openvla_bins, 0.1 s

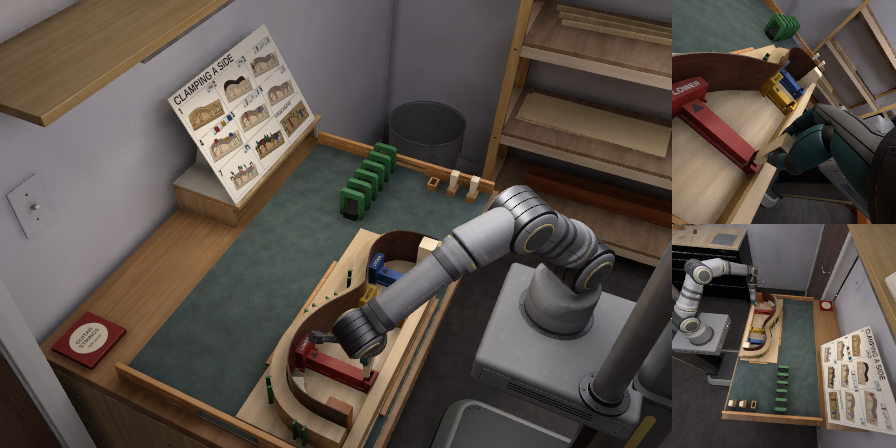R 62 248 1156, -3 76 65, 44 -58 69, 9, tips 12 24 104, 13 54 105, 5 38 53. Base. Camera 1105, 1 -72 -69

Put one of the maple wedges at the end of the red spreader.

128 129 130 125 127 130 0 128 128 128 128 128 128 128 128 128 128 128 128
